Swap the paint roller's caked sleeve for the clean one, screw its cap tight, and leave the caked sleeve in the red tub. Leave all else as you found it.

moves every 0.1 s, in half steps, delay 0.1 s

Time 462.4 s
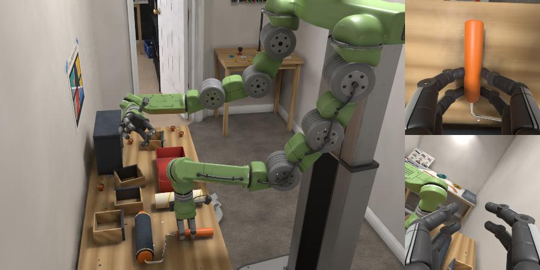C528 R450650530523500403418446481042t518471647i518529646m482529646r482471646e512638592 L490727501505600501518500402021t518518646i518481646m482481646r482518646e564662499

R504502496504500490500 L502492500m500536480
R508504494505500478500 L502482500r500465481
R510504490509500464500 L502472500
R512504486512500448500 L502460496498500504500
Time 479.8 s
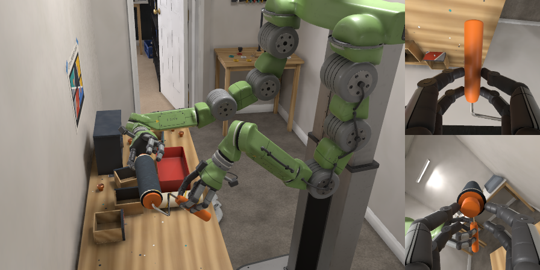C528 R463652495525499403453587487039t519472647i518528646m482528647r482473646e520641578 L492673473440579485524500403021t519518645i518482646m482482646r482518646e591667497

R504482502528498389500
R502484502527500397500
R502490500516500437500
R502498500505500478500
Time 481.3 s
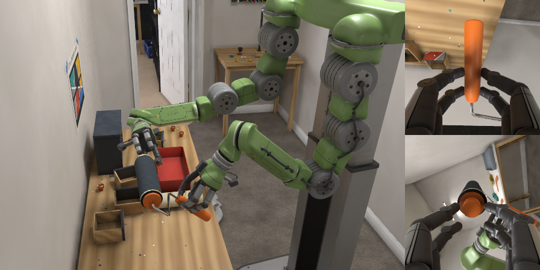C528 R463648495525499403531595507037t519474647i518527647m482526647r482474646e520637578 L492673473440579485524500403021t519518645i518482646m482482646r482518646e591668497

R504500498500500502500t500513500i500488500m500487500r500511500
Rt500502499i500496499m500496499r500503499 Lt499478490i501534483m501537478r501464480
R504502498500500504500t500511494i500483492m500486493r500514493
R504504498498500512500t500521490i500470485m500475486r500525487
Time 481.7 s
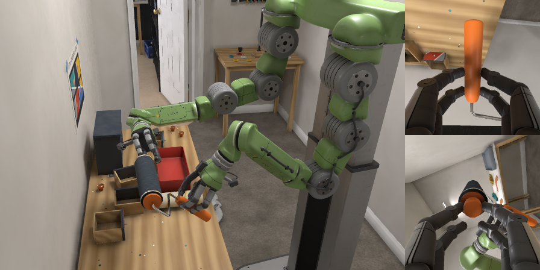C528 R463648495525499403530595507025t519480647i518521647m482514645r482484645e520637578 L492673473440579485524500403021t518518645i518482646m482482646r482518646e591668497

R504508500488500550500t500526487i500465481m500471482r500530483
R504516502477500591500m500480489r500520489
R500518500472500609500t500528487i500463481m500479489r500521489
R496518500470500611500
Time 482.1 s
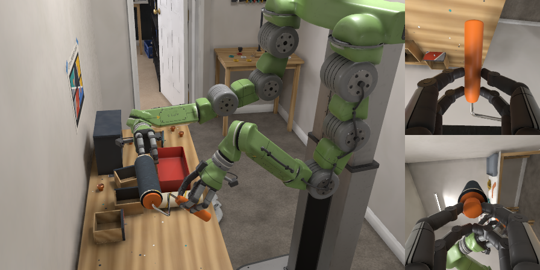C528 R464651495525500403484599496023t519481646i518520646m482505640r482494640e520641578 L492673473440579485524500403021t518518645i518482646m482482646r482518646e591668497

R494514498470500611500r500521488
R492512498472500611500
R488510496472500613500
R486508496470500613500
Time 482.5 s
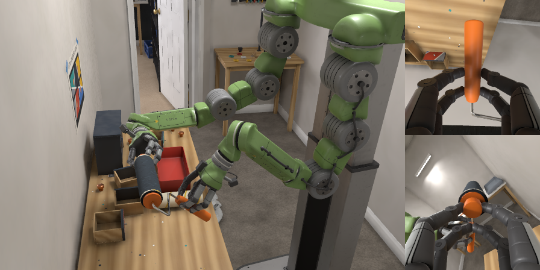C528 R461654494526500403412541477023t519482646i518520646m482504641r482494641e518644577 L492673473440579485524500403021t518518645i518482646m482482646r482518646e591667497

R486502496470500611500
R486500496470502611500 L502500502498502502500
R486496496472502611500
R488492496472500611500
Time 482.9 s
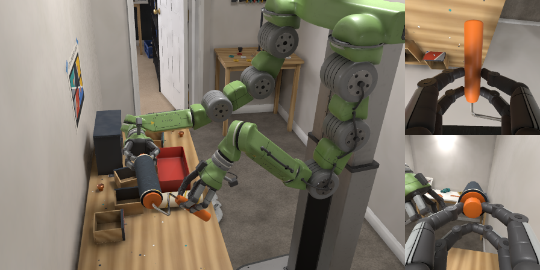C528 R458654493525499403409467476023t519482646i518520646m482504641r482494641e515644576 L492673473440579485524500403021t518518645i518482646m482482646r482519646e591668497

R490488498472500611500
R492486498470500613500
R496484498470500613500
R500484500472500611500
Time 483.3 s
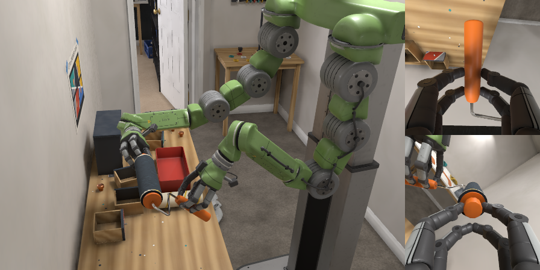C528 R455651493526499403466406492023t519482646i518520646m482504641r482494641e513644576 L492673473440579485524500403021t518518645i518482646m482482646r482519646e591668497

R502484500472502611500
R506484502470500611500
R510484502470500611500 L502498500
R512486504472500611500i501462480m500479487
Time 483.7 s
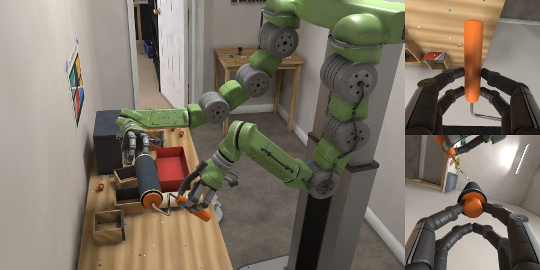C528 R456647493526499403556419515023t519482646i518520646m482504641r482494641e514646576 L492673473440579485524500403021t518518645i518482646m482482646r482519646e592668497

R516490503472500611500
R518494505470500611500
R520498505470500611500
R518500503471500603500
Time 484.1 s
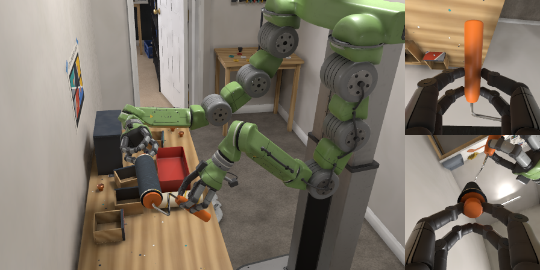C528 R459645494525500403596492525023t519482646i518520646m482504641r482494641e517649577 L492673473440579485523500403021t518518646i518482646m482482646r482518646e592668497

R512502502482500565500 L502498502
R506502502495500522500
R504502500
R504502500500500500500
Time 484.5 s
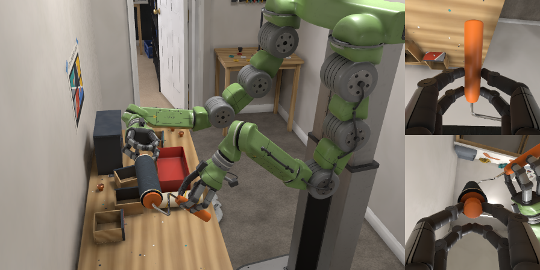C528 R460645494525500403594522525023t519482646i518520646m482504641r482494641e518651577 L492673473440579485523500403021t518518645i518482646m482482646r482519646e591668497

hold
Rt499520491i501470486m500484490r500517491
R502502500500500498500t500507498i500489497m500494498r500506498
R502502500500500496500t500499500i500501500m500501500r500499500
R502500502502500490500m500501500
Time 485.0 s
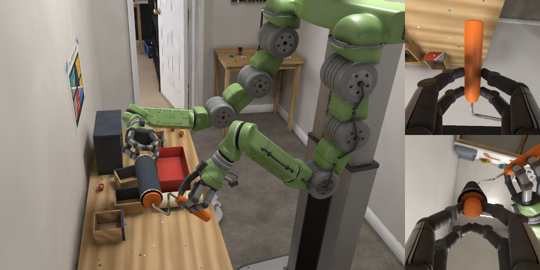C528 R460645494525500403595521524024t519480646i518521646m482505642r482494642e518651577 L492673473440579485523499403021t518518645i518482646m482482646r482519646e591668497

R500500502505500478500t500499500i500502500m500501500r500499500
R494502498514500444500t500499500i500502500m500502500r500498500
R488502496523498407500t500495500i500505500m500508501r500492501
R486504496527498393500t500493500i500507500m500516503r500486503
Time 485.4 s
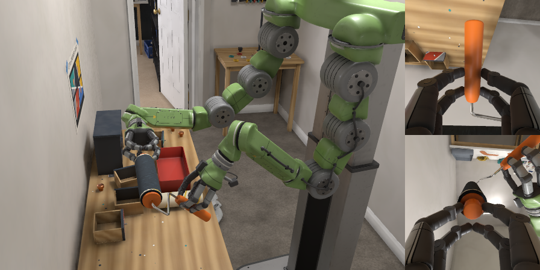C528 R459646494525499403596488525029t519478646i518524647m482508642r482491642e516649577 L492673473440579485523499403021t518518645i518482646m482482646r482518646e591668497

R486508496528500391500t500493500i500504500m500516503r500485503
R488512498528500391500t500497500i500501500m500512503r500489503
R492512498528498389500t500501500m500507502r500493502
R496516498528498389500t500501500m500504501
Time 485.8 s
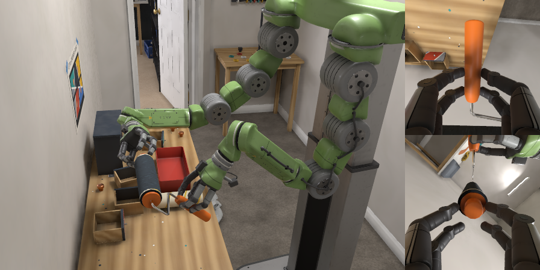C528 R455648493525499403554417515041t519471646i518528647m482524646r482476646e513646576 L492673473440579485523499403021t518518646i518482646m482481646r482518646e591668497

R498518500528500391500
R502518502528500389500r500499500
R506518502528498389500r500499500
R510516502528498391500
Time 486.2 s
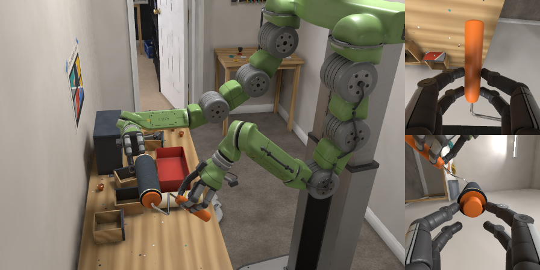C528 R455651493525499403473404494040t519472646i518528647m482527646r482473647e513644576 L492673473440579485523499403021t518518646i518482646m482481646r482518646e591668497

R512514504528498391500
R514512504528498391500
R516508505528498391500
R520506505528500389500
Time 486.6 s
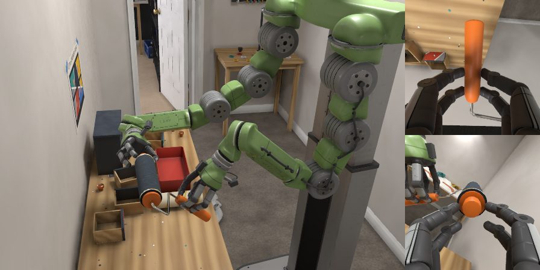C528 R457654494525499403412457477040t519472646i518528647m482527646r482473647e515645577 L492673473440579485523499403021t518518646i518482646m482481646r482518646e591668497

R520502505528500389500
R520498505528498389500e514490504 Le502502500
R518494505528498389500
R516492503528498391500
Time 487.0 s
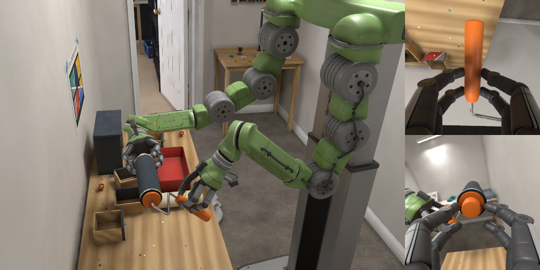C528 R461654495525499403412542477040t519472646i518528647m482527646r482473647e519644578 L492673473440579485523499403021t518518646i518482646m482481646r482518646e591668497

R514490504528498389500
R512486504528498389500
R508484504528498391500
R504482502528500391500
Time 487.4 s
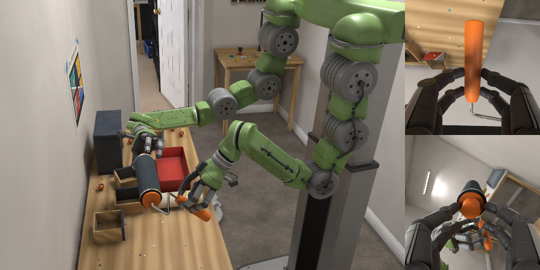C528 R464651495525499403484599495040t519472646i518528647m482527646r482473647e521641578 L492673473440579485523499403021t518518646i518482646m482481646r482518646e591668497

R500484500527500397500
R500490500516500435500
R502498502505500478500
hold
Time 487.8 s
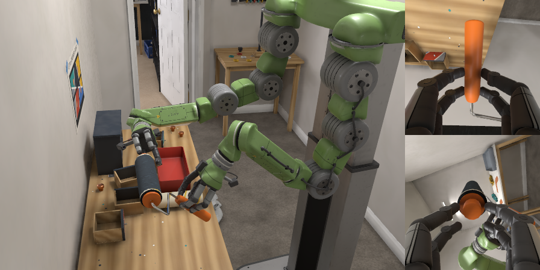C528 R463648495525499403533594507040t519472646i518528647m482527646r482473647e521638578 L492673473440579485523499403021t518518646i518482646m482481646r482518646e591668497

hold
R504500500t500503500i500497500m500498500r500503500
Rt500508500i500492500m500492500r500508500
R504500500t500512500i500488500m500488500r500512500
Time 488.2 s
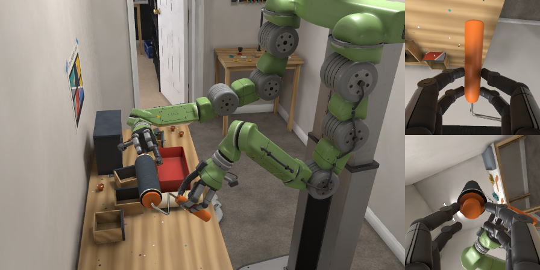C528 R463648495525499403533594507030t519477647i518523647m482523647r482477647e521638578 L492673473440579485523499403021t518518645i518482646m482482646r482518646e591668497

R504500502498500502500t500511500i500488500m500488500r500511500
R504500502498500504500t500505497i500490496m500493497r500508497
R504502500496500514500t500515492i500475488m500482490r500518490
R504508500488500550500t499525487i500463480m500473483r500528483 L502498502500500502500
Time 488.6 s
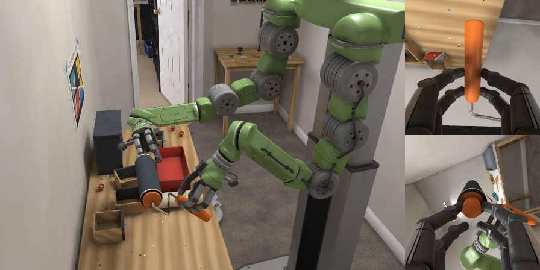C528 R464648495525499403528596506028t519478646i518522647m482510643r482490643e521639578 L492673473440579485523499403021t518518646i518482646m482482646r482518646e591668497

R502516500477502591500t499526488i500463480
R500518500472502609500m500483491r500518490
R498518500472502611500m500483491
R494516498472502613500
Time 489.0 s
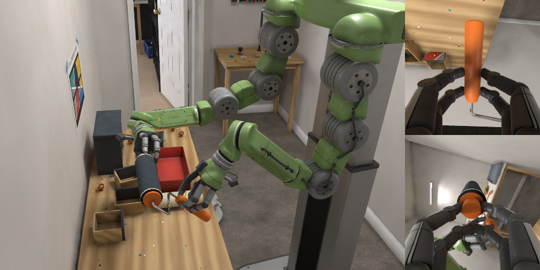C528 R463652495524499403446583486028t518478646i518522647m482506640r482495640e521643578 L492673473440579485523499403021t518519646i518482646m482481646r482518646e591668497

R492514498472500613500
R490510496472500613500
R488508496472502611500
R488504496472502613500
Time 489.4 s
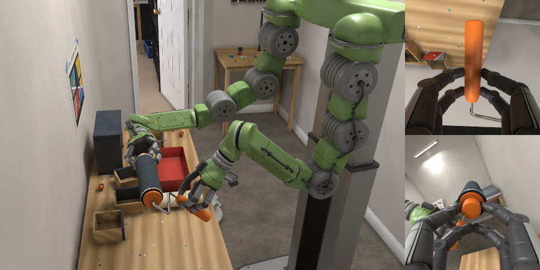C528 R460654494524499403403511476028t518478646i518522647m482506640r482495640e518645578 L492673473440579485523499403021t518519646i518482646m482481646r482518646e591668497

R488500496472500613500
R488496496472500613500
R488494496472500613500
R490492498472500613500
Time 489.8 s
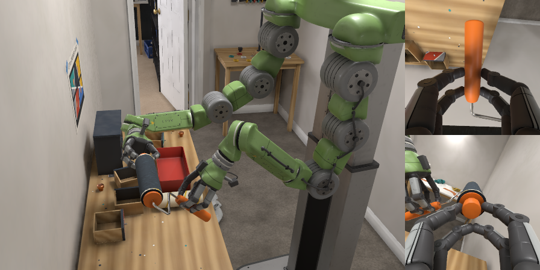C528 R456653494524498403430430484028t518478646i518523647m482506640r482495640e515645577 L492673473440579485523500403021t518518646i518482646m482482646r482518646e591668497

R494488498474500613500
R498486500474502613500
R500484500472502613500
R502484502472500613500
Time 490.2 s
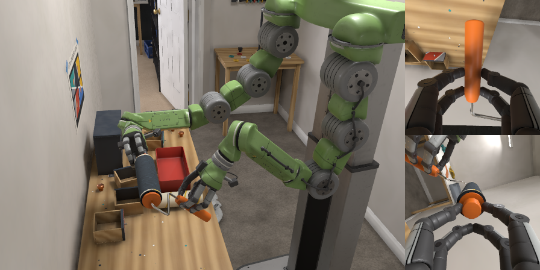C528 R455650493524498403496400501028t518478646i518523647m482506640r482495640e514646576 L492673473440579485523500403021t518519646i518482646m482481646r482518646e591668497

R506484502474500613500 Lt501477490i499533483m499537477r499464479
R510486502474502611500
R514488504472502611500
R516490505472502613500
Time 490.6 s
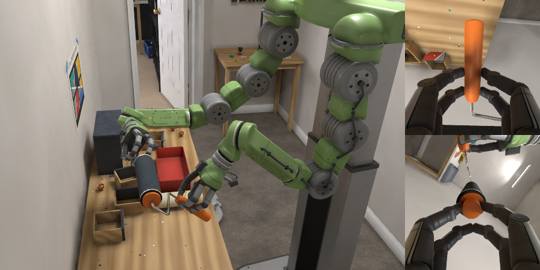C528 R457646494524499403572433519028t518478646i518523647m482506640r482495640e515648577 L492673473440579485523499403021t519518646i518482646m482482646r482518646e591668497

R518494505472502613500
R518496503472500611500
R518500503473500605500
R512500504482500567500
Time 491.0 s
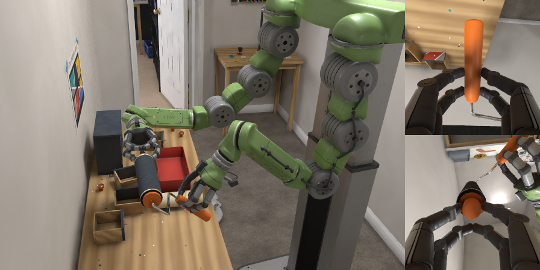C528 R460645495525499403595518524028t518478646i518522647m482506640r482495640e518651578 L492673473440579485523499403021t519518646i518482646m482482646r482518646e591668497

hold
R502500502
R502500502500500500500
hold
Rr500517491
R500500502500500498500t500519492i500471487m500491496r500508496
R498500502502502496500t500505498i500490496m500508503r500491503
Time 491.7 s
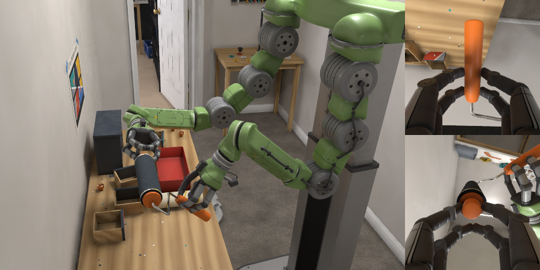C528 R461645495525498403595522524028t518478646i518523647m482506640r482495640e519651578 L492673473440579485523499403021t519518646i518482646m482482646r482518646e591668497

R498500502504502490500t500495500i500503499m500520506r500479506
R496498502505500480500t500494501i500505500m500521506r500479506
R490500502514500444500t500493501i500505500
R486502498523500409500t500497500
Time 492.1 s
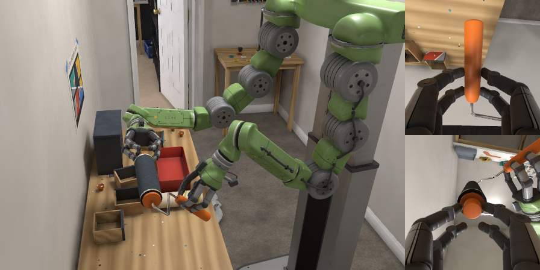C528 R459645495524499403597507524036t518474647i518526647m482524646r482476646e518650578 L492673473440579485523500403021t519518646i518482646m482482646r482519646e591668497

R486506496527498393500i500501500m500502500r500498500
R488510496526498389500
R490512498526500389500
R492514498528500389500
